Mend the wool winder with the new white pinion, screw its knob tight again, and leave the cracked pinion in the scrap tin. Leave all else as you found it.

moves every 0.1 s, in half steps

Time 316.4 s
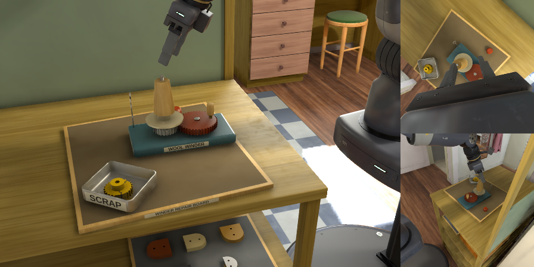C531 R479579464460591509527502596052e582501477

R500520577489512466500
R499536581489512466500
R500550574489512468500
R500560561490510471500
R501574544493508477500
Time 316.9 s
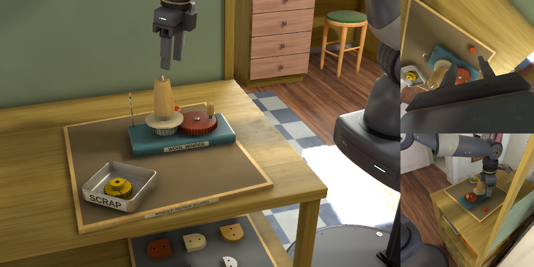C531 R478591483489599502537502593052e567508483

R502584530495506483500
R503584513497504487500
R503578505498504490500
R503556500498504493500
R503534500
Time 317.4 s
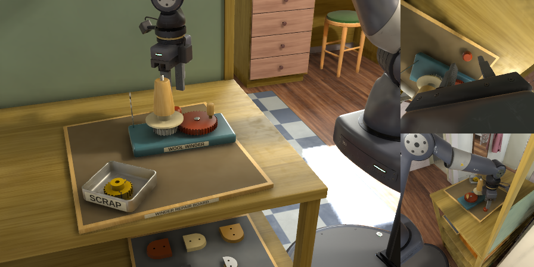C531 R478611485499600500541501591052e556515485

R503514500
hold
hold
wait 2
R500510500500500500491
R500522500
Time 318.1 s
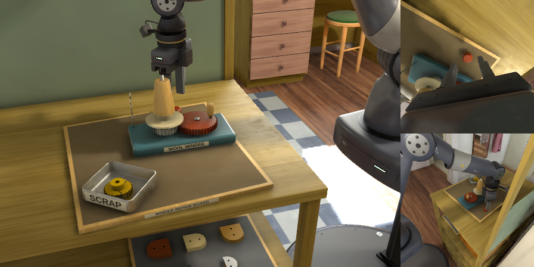C531 R478613485499600500541501591046e555516485

R502534501
R503538500
R503534500
R500526500
R502514501
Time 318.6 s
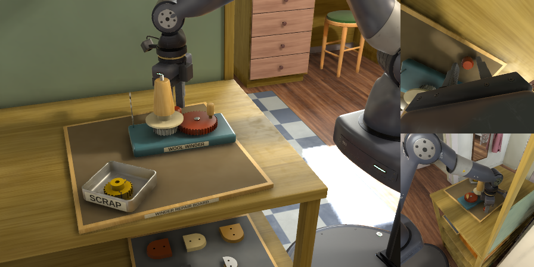C531 R478621485499600500541500591043e551519485

hold
hold
R502498501500500500460
R500498500500500500460
R500498500500500500460
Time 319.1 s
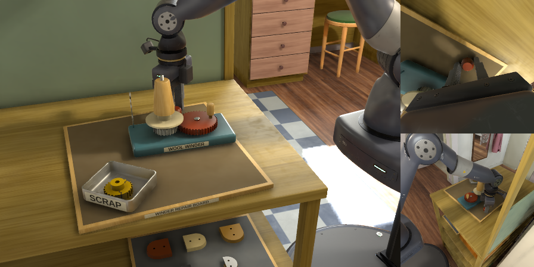C531 R478622485500600500541500591029e551519485

R503498500500500500466
hold
hold
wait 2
R500488500
R500474500500498500500
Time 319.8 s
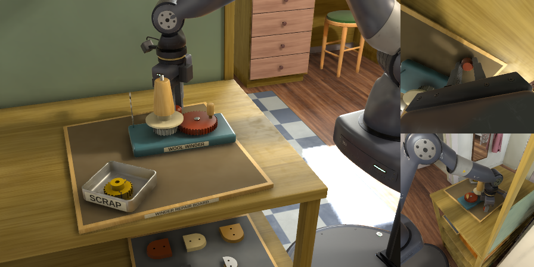C531 R478621485500600500541500591027e551519485

R502452501500496500500
R502430501500494500500
R502410501500492500500
R503402497500492500500
R500402484500490500500
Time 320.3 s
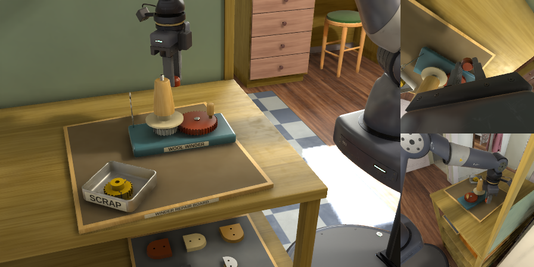C531 R478599485499600500535500594027e558514485

R499404469500488500500
R496418448500480500500
R495432429500472500500
R492450414498470499500
R492462411498472499500
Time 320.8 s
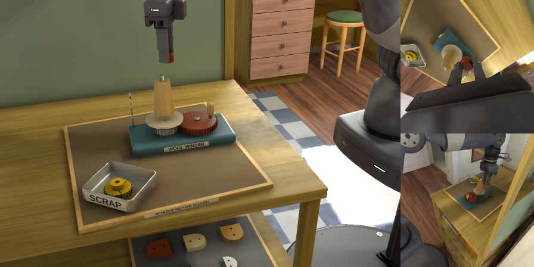C531 R477582469499600500516500599027e561512479

R492474414500476500500
R494482428500478500500
R497498456499486502500
R501514483499494502500
R503512497
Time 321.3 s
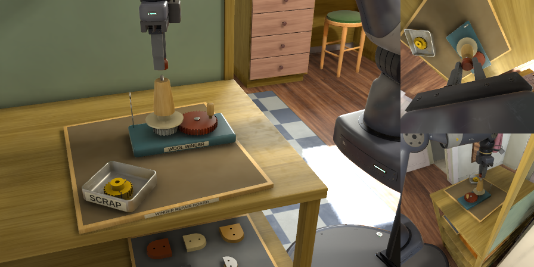C531 R476580454499600500500500600027e559514473

hold
hold
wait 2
R500504503
R500510503
R500514503
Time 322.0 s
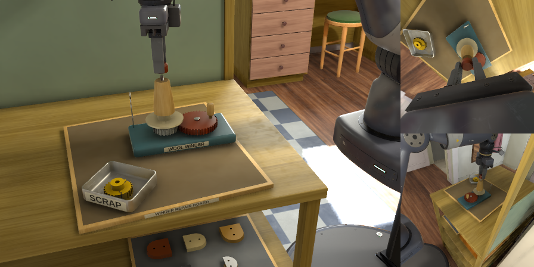C531 R476582454499600500500500600027e558514472

R502512501
R502510501
R502508501
R502508501
R502510501
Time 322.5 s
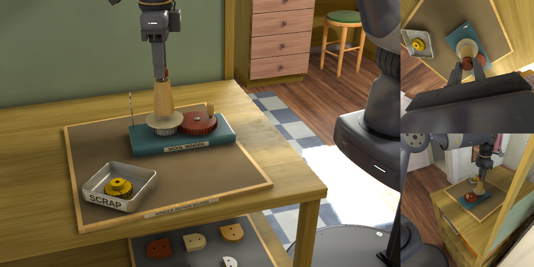C531 R476584454499600500500500600027e558514472

R502510501
hold
hold
R500502503500522500500
R500502503500550500500
R500502503500580500500
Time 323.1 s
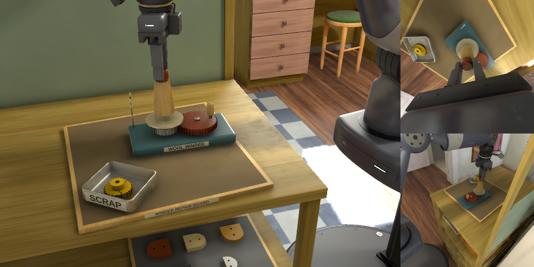C531 R476585454499600499517501598027e558515473

R500502503501602498500
R502502504501612498500
R502502504502612501500
R502502504502614501500
R502502501500614500500
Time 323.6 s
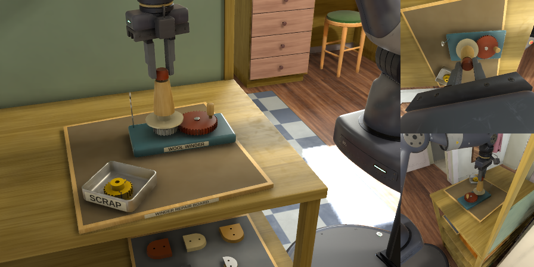C531 R476585454499600500592501539027e558514473

R502502501500614500500
R502502501500612500500
R502502501500612500500
R502502501500614500500
R502502501500614500500
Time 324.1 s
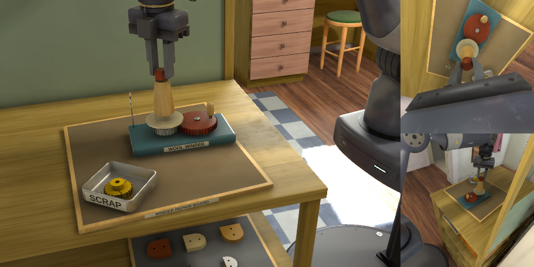C531 R476585454499600500586501449027e558514473

R502502501500614500500
R502502501500614500500
R502502501500614500500
R500502500500614500500
R500502500500614500500
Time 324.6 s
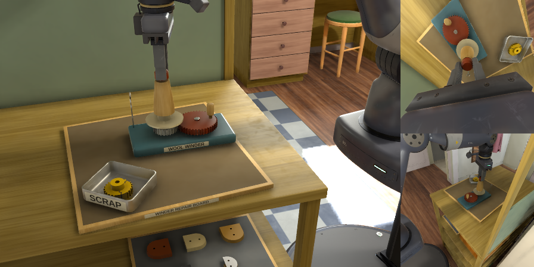C531 R476585454499600500499500400027e558514472

R499502502500614500500
R499502502500612500500
R499502502500614500500
R499502502500614500500
R499502502500614500500
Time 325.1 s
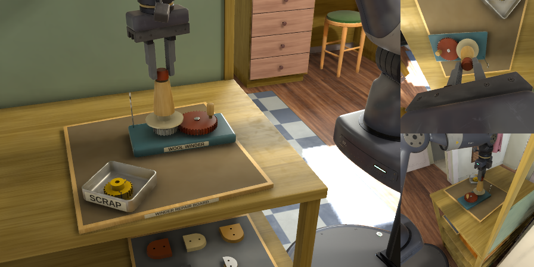C531 R476585453499600499408499460027e558514472

R499502502500614500500
R500502503500614500500
R500502503500614500500
R499502504500614500500
R500502503500610500500
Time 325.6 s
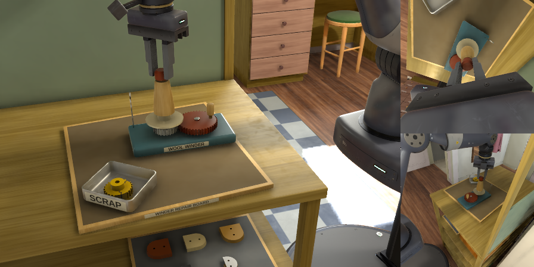C531 R476585453499600499419500559027e558514472

R500502503500592500500
R500502503500568500500
R500502503500538500500
hold
hold
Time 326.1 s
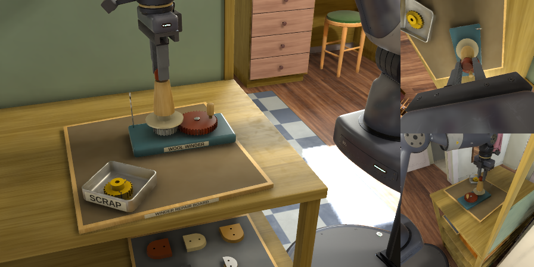C531 R476585454499600499459500591027e558515472

hold
R500502503500500500510
R500502503500500500509
hold
hold
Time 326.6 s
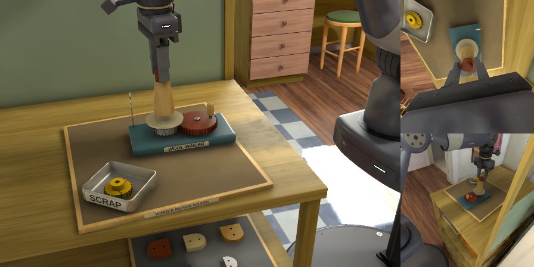C531 R476585454499600500459500591036e558515472

R502498501500486500500
R502498501500464500500
R502498501500436500500
R503498500500408500500
R503498500500392500500
